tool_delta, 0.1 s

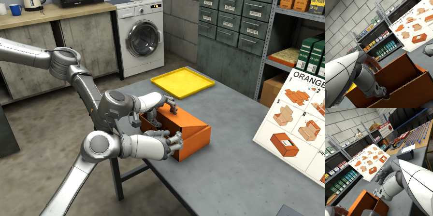R 15 506 618, 50 35 80, 85 0 -53, 20, tips 16 32 134, 25 69 135, 7 69 136, -11 43 71. L 0 551 774, 37 88 30, -69 48 -55, 54, tips 13 -16 134, 26 -86 135, 7 -86 135, -11 -45 63. Base. Camera 667, -1 55 84, 100 3 0

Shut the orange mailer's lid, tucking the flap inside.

R500500500500500500501t500500500i500500500m500500500r500500500 L500500503499499500485t497497500i500502500m500501500r500500501 B500500500
